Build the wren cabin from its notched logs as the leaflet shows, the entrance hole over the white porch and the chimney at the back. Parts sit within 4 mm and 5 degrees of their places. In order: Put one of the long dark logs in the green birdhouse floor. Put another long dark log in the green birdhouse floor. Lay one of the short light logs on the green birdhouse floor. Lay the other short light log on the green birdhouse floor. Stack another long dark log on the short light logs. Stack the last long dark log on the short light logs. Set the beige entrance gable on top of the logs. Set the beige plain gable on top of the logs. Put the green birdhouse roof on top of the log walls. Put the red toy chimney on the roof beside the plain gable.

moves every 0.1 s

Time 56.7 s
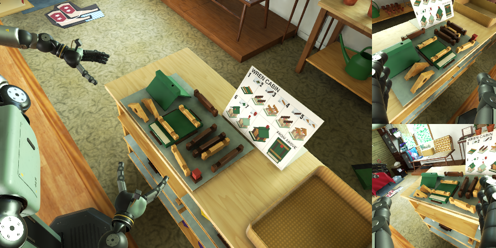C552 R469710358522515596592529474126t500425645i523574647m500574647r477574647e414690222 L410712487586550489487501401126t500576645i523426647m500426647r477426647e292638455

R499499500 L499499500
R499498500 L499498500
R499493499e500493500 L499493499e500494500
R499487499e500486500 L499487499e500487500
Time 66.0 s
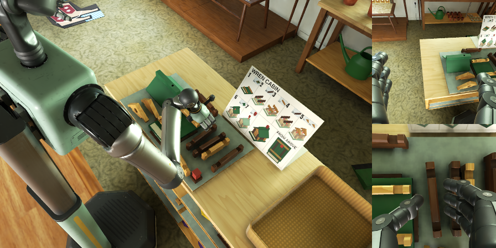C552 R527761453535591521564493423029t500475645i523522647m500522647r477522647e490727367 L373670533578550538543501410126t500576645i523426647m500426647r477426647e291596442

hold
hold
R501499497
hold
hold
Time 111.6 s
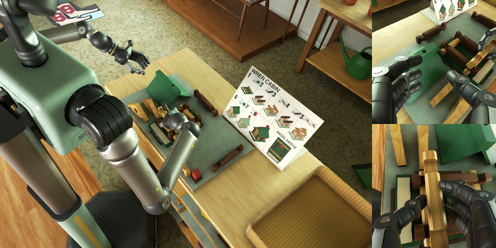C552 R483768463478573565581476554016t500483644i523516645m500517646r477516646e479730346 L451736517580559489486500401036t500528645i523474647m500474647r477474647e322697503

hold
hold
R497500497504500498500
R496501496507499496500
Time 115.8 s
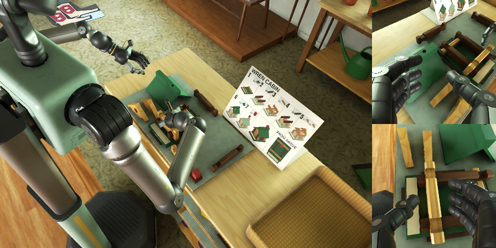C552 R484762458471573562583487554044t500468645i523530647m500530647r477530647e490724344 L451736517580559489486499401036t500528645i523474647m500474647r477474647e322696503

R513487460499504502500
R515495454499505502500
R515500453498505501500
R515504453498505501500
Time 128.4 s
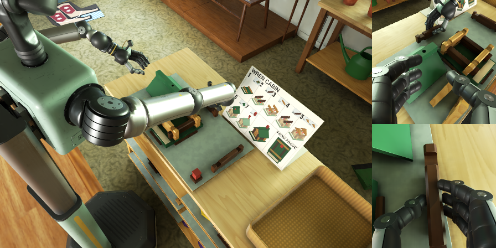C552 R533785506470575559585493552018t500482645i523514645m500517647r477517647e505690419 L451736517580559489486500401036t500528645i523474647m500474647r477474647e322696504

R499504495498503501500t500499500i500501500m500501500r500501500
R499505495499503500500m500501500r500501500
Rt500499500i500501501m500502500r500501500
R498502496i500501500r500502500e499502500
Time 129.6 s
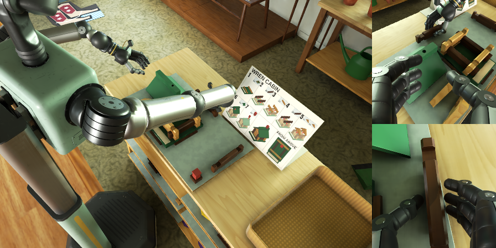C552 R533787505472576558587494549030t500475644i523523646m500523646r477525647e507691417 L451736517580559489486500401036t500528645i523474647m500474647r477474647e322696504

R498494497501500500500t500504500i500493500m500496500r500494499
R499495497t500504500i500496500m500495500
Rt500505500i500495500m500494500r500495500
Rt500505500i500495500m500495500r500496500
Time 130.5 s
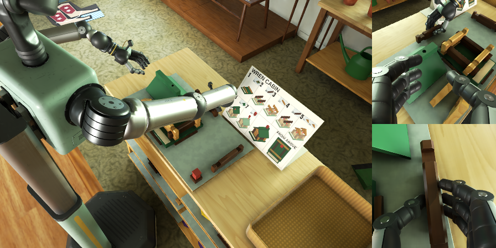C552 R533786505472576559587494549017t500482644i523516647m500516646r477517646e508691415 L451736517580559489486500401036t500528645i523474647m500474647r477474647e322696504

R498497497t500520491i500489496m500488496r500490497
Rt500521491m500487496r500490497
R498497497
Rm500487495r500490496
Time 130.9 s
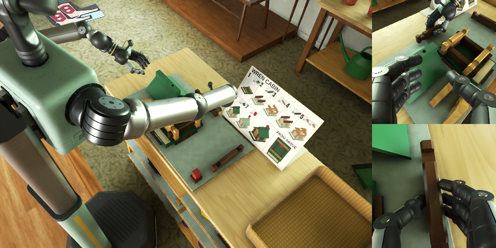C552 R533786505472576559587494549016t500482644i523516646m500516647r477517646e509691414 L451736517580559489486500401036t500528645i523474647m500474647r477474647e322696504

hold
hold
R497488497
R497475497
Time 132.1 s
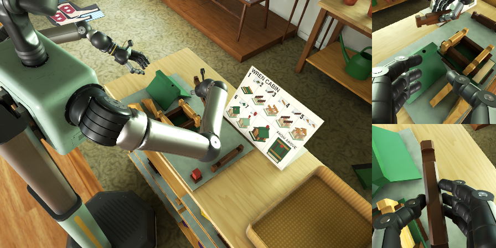C552 R522759500495575565598490518016t500482644i523516646m500516647r477516646e520700379 L451736517580559489486500401036t500528645i523474647m500474647r477474647e322696504

R478499490501518498500
R479499490501518498500
R478499489500519498500
R478500489500518498500
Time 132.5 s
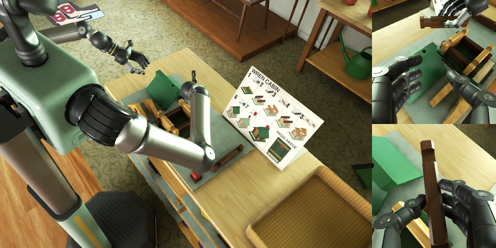C552 R514759495516575564599488491016t500482644i523516646m500516647r477516646e515707372 L451736517580559489486500401036t500528645i523474647m500474647r477474647e322696504

R478500490500518498500
R479500490500518497500e479520501
R478500490500519497500e477521503
R478500490499519498500e483515507
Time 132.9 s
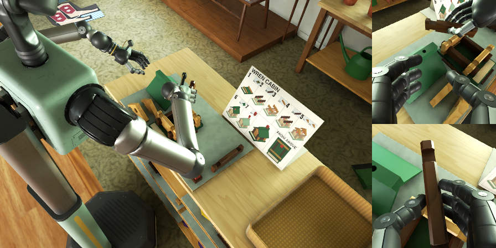C552 R505760491535574557592484464016t500482644i523516646m500516647r477516646e507715371 L451736517580559489486500401036t500528645i523474647m500474647r477474647e322696504

R478499490499519498500e492506513
R479499491499518498500e500497520
R480500491499518498500e505491527
R479500491499518498500
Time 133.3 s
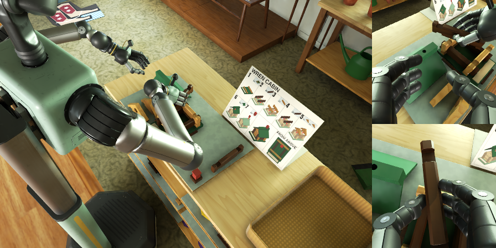C552 R496760487551574544578481441016t500482644i523516646m500516647r477516646e506715379 L451736517580559489486500401036t500528645i523474647m500474647r477474647e322696504

R480500490499518498500
R481499491499517498500e496492533
R483500492498515498500e493495530
R486502493498513499500e491498525
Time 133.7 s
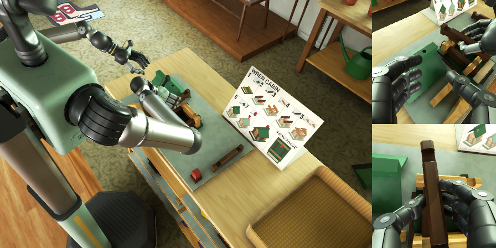C552 R489760483562573529561478424016t500482644i523516646m500516647r477516646e506711392 L451736517580559489486500401036t500528645i523474647m500474647r477474647e322696504

R489504494499510500500
R492506495499508500500
R495504497
R498501498
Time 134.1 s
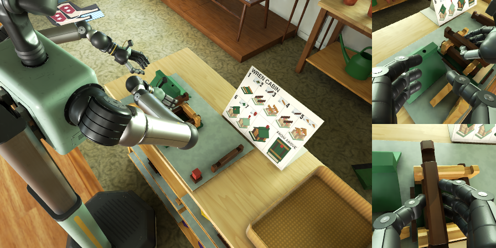C552 R486762482564573522554477419016t500482644i523516646m500516647r477516646e503712398 L451736517580559489486500401036t500528645i523474647m500474647r477474647e322696504

hold
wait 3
R501500499
R502501500
hold
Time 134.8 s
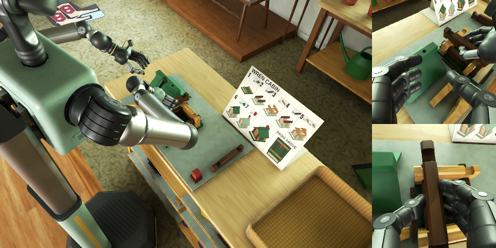C552 R487763482564574522554477419016t500482644i523516646m500516647r477516646e502712397 L451736517580559489486500401036t500528645i523474647m500474647r477474647e322696504

hold
Rt500520491i500488495r500491497
hold
R500501498500500499500
R501504498500501498500
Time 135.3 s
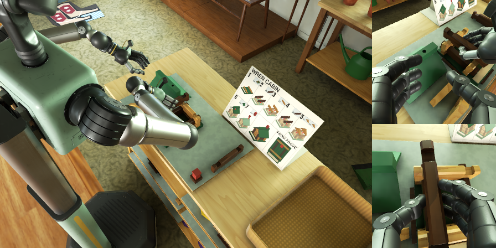C552 R487763482565573522554476419016t500482644i523516646m500516647r477517646e502712398 L451736517580559489486500401036t500528645i523474647m500474647r477474647e322696504

R502507498e500497506
R501509499500500499500
R500508499
hold
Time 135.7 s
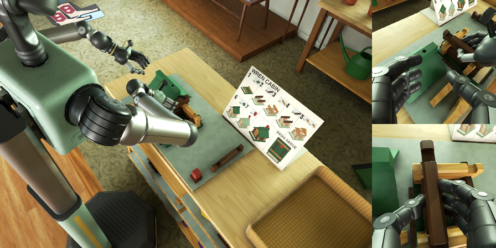C552 R487767482566572521553475419016t500482644i523516646m500516647r477517646e502711400 L451736517580559489486499401036t500528645i523474647m500474647r477474647e322696504

R500500498
hold
hold
R500500498
R501501499501500501500
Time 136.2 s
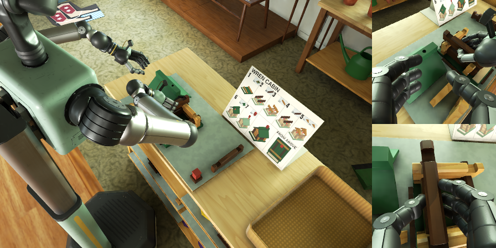C552 R487767482566572521553476419016t500482644i523516646m500516647r477517646e502711399 L451736517580559489486500401036t500528645i523474647m500474647r477474647e322696504

R501502499
R500502498
R499502499
R498500501e496500505
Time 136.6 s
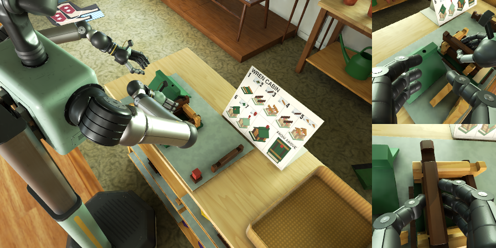C552 R487769482565572522553477419016t500482644i523516646m500516647r477517646e502711399 L451736517580559489486500401036t500528645i523474647m500474647r477474647e322696504

R498500501501501501500e498500503
R500500499504500503500e501501495
R501501497507500505500
R502501496509500506500
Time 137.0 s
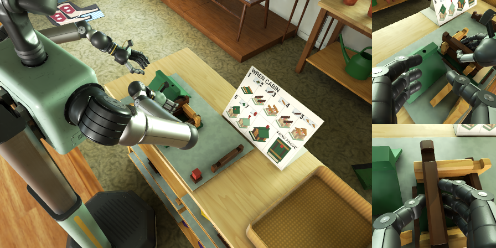C552 R487769482561574527554485417016t500482644i523516646m500516647r477517646e503711397 L451736517580559489486499401036t500528645i523474647m500474647r477474647e322696504

R502502496508500506500
R502502497505500504500
R501501498503500502500
hold
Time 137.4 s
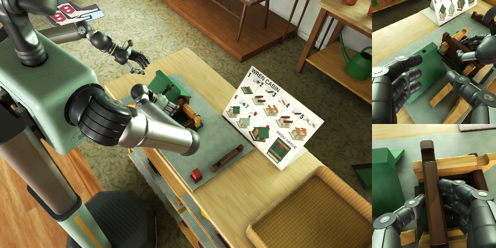C552 R488770482557576532554494416016t500482644i523516646m500516647r477517646e504713392 L451736517580559489486500401036t500528645i523474647m500474647r477474647e322696504

hold
hold
R500500498t500516493i500491496m500489496r500492497
R500501498t500506498i500496499m500496499r500497499
Rt500499500i500501500m500501500r500501500e497501505
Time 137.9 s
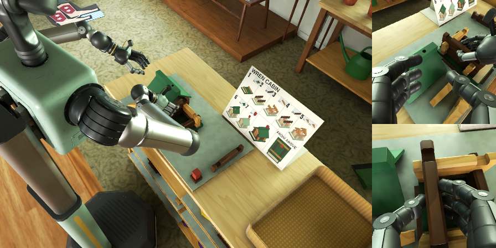C552 R488771482557575532554494416017t500482644i523516646m500516647r477517646e504713392 L451736517580559489486500401036t500528645i523474647m500474647r477474647e322696504

R499501499
R499500499i500501500m500501500r500501500
R500498498t500499500i500501500m500501500r500501500
R500496498t500498500i500502500m500502500r500503500
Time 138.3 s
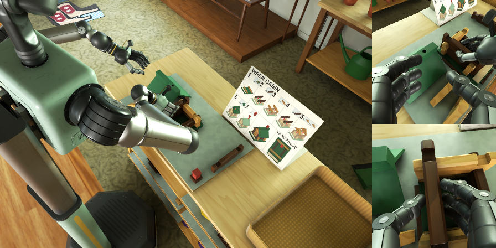C552 R488771482557575532554494416021t500480645i523518646m500518647r477519646e504713393 L451736517580559489486500401036t500528645i523474647m500474647r477474647e322696504

R500493499t500493500i500507500m500507500r500506500
R500486499t500489500i500510500m500510500r500509500
R501478498t500490500i500510500m500510500r500509500
R506473493i500507500r500507500
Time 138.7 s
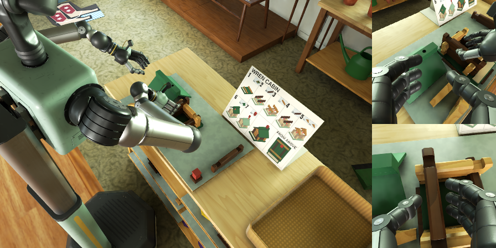C552 R488765482557575532554494416038t500471645i523527647m500527647r477527646e506710394 L451736517580559489486500401036t500528645i523474647m500474647r477474647e322696504

R513473486
R523483476
R532496467500499500500
R536504464
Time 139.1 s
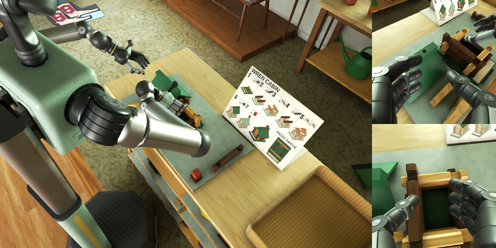C552 R497758473557576532555494417044t500468645i523530647m500530647r477530646e514706384 L451736517580558488486499401036t500528645i523474647m500474647r477474647e322696504

R536507463
R535508463500499500500
R535508465
R533508467
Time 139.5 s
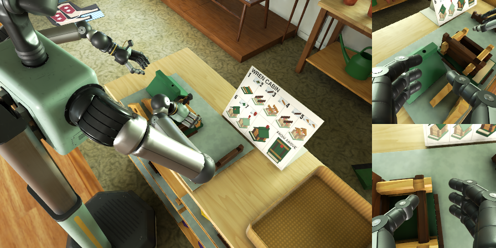C552 R511761459556576533556494417044t500468645i523530647m500530647r477531646e514709360 L451736517580559489486500401036t500528645i523474647m500474647r477474647e322696504

R530507469501499499500
R529506471
R528506471
R529506471
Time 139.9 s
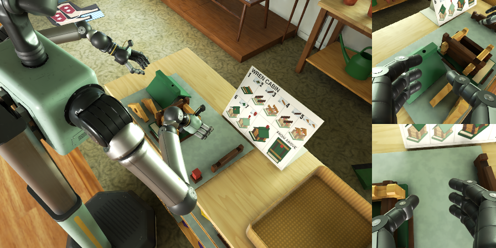C552 R525764445556576534557494418044t500468645i523530647m500530647r477531646e497718338 L451736517580559489486500401036t500528645i523474647m500474647r477474647e322696504

R531507469500499499500e450515469
R535507465e452512475
R535507464e461508483
R533507466500500500500e473504489
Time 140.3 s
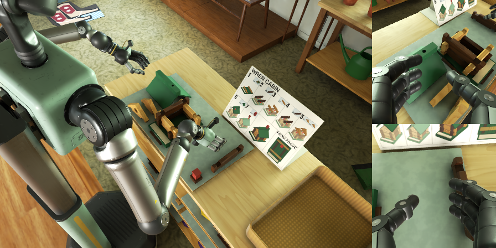C552 R538767434556576534558494419044t500468645i523530647m500530647r477531646e477724327 L451736517580559489486500401036t500528645i523474647m500474647r477474647e322696504

R529507470e484501493
R525508474500499500500e491499494
R518509480
R514509485
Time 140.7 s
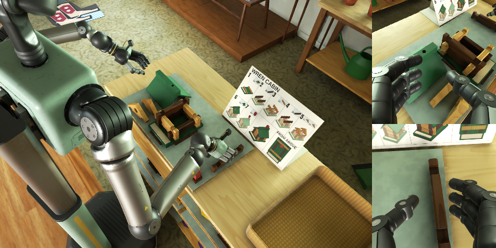C552 R551771421555576535559494420044t500468645i523530647m500530647r477531646e472723324 L452736517580559489486500401036t500528645i523474647m500474647r477474647e322696504

R507506491
hold
hold
hold
hold
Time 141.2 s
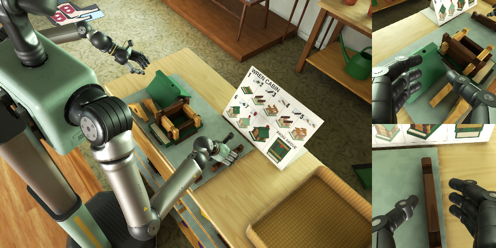C552 R552773419555576535559494420044t500468645i523530647m500530647r477531646e472723323 L452736517580559489486500401036t500528645i523474647m500474647r477474647e322696504

hold
R500499500
hold
R499499500
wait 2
R499509501t500501500i500499500m500498499r500499500
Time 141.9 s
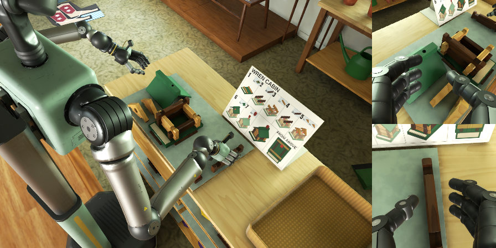C552 R552773420555576535559494420044t500468645i523530647m500530647r477531646e472723324 L451736517580559489486500401036t500528645i523474647m500474647r477474647e322696504

R499518503499500499500t500504500i500495500m500494499r500496500
R499522503t500508500i500492500m500491500r500492500
R500521501t500510500i500490500m500490500r500490500e504501502
R499519499t500511500i500489500m500489500r500489500e503501502
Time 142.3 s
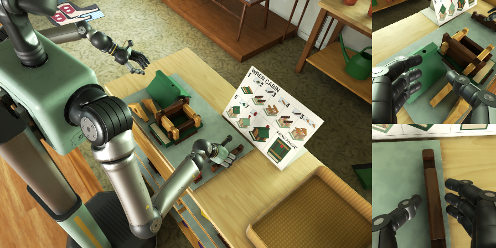C552 R552781421556576534559493420033t500473645i523525647m500524647r477525646e473724325 L452736517580559489486500401036t500528645i523474647m500474647r477474647e322696504

R499514498t500510500i500495500m500495500r500493500e501501502
R499508499t500504500i500495500m500495500r500495500
Rt500502499i500498499m500498499r500499499
Rt500510496i500494498m500493498r500495498
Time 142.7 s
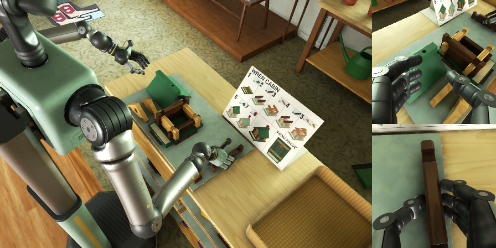C552 R552786421556575534559493420019t500480645i523517647m500517647r477517647e473724325 L451736517580559489486500401036t500528645i523474647m500474647r477474647e322696504

Rt500519492i500490497m500489496r500491497
R500498499t500522490i500490496m500488495r500490496
R499490500i500489496m500487495r500489496
R497480502
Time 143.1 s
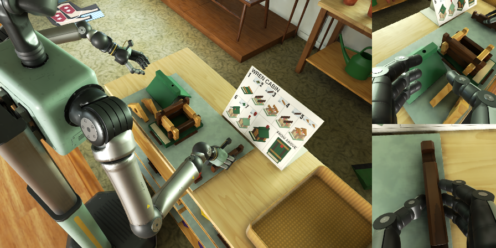C552 R552784421556575534559493420016t500482644i523516646m500516646r477516646e473724325 L452736517580559489486500401036t500528645i523474647m500474647r477474647e322696504

R490473507
R483471514499500499500i500489496e504499501
R475474522498501498500e513498505
R469478528497501497500e524497509
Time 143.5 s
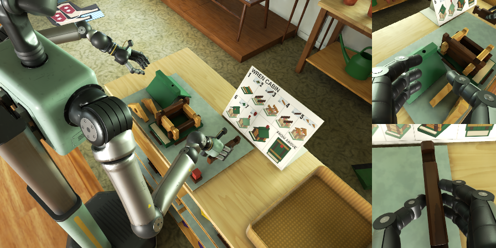C552 R545773427557575533558491419016t500482644i523516646m500516646r477516646e475723326 L451736517580559489486500401036t500528645i523474647m500474647r477474647e322696504

R468485527e533494513
R471489524498501499500e537493519
R474490522498501498500e541492527
R478492517e540490529
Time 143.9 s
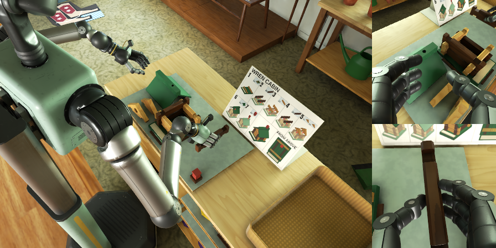C552 R533768438560574530557486419016t500482644i523516646m500516646r477516646e490720334 L452736517580559489486500401036t500528645i523474647m500474647r477474647e322696504

R482494513499501499500
R482494513
R482494514498500500500
R482494514
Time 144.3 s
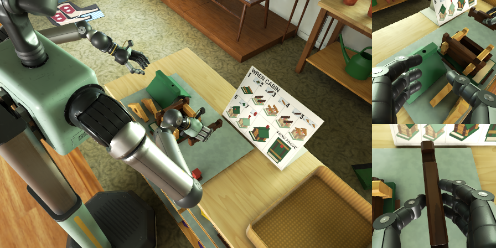C552 R525765443561574528557484419016t500482644i523516646m500516646r477516646e507714348 L451736517580559489486500401036t500528645i523474647m500474647r477474647e322696504

R484494513498500499500
R484494511e534466545
R485494510499501499500e523473535
R483494510498501500500e513481530
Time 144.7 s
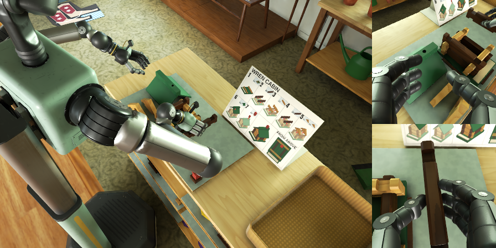C552 R520764449562574526556482419016t500482644i523516646m500516646r477516646e521700367 L452736517580559489486499401036t500528645i523474647m500474647r477474647e322696504

R480492514498500499500
R473491520498500499500
R469492524498501499500
R471495522497501499500
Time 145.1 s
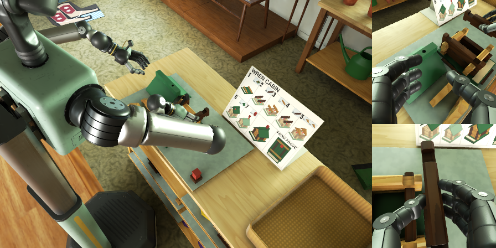C552 R511761455564573524555479419016t500482644i523516646m500516646r477516646e523694385 L451736517580559489486500401036t500528645i523474647m500474647r477474647e322696504

R476501517
R484507511499500499500
R490510505
R496506501
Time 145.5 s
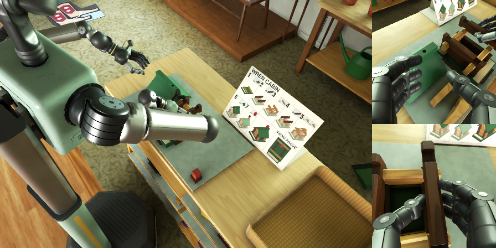C552 R502763463566572522554475419016t500482644i523516646m500516646r477516646e518696394 L451736517580559489486500401036t500528645i523474647m500474647r477474647e322696504

R499501499500500501500
hold
hold
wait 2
R500499498
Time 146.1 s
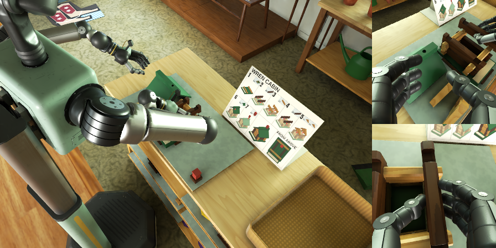C552 R502763463565573522554476419016t500482644i523516646m500516646r477516646e518697394 L451736517580559489486500401036t500528645i523474647m500474647r477474647e322696504

hold
hold
R501499496500501499500
R502500495500502498500
R501506496
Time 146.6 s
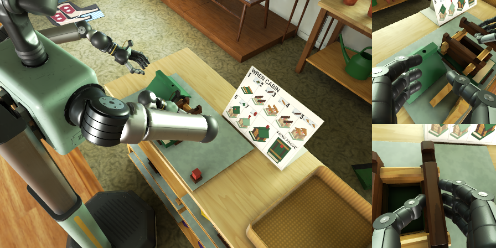C552 R503764462567572521552475418016t500482644i523516646m500516646r477516646e518696394 L451736517580559489486500401036t500528645i523474647m500474647r477474647e322696504

R500511498
R500509498m500486495r500490497
hold
hold
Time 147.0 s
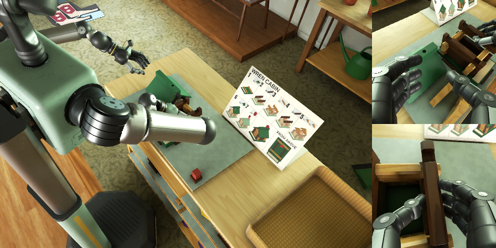C552 R503767462567572520552475418016t500482644i523516646m500516646r477516646e517698394 L451736517580559489486500401036t500528645i523474647m500474647r477474647e322696504

hold
R499499499
R499501499
R499502499
R499502499
R499501500
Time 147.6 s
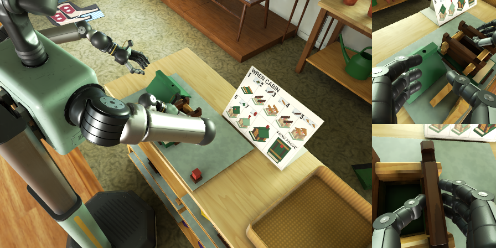C552 R502768462567572520552475418016t500482644i523516646m500516646r477516646e516699394 L451736517580559489486500401036t500528645i523474647m500474647r477474647e322696504

R498501501
R498500501501500502500
R500500499504500504500
R501501496507500505500
